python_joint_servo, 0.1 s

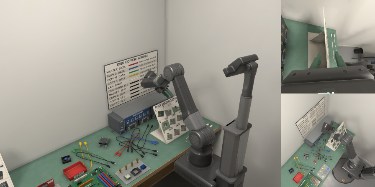R joints 6 45 68 -33 94 82, 549 -232 288, -44 -50 -75, -87 1 50, 44. Torso joints 536. Base. Camera -664 1061 1189, 69 -57 -44, -65 -76 -4
arm.servo_j([0.112, 0.780, 1.180, -0.575, 1.637, 1.423])
arm.gripper.move(0.044)
torso.move(0.536)
base.move(0.000, 0.000, 0.000)

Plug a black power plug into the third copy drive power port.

arm.servo_j([0.122, 0.783, 1.204, -0.578, 1.609, 1.430])
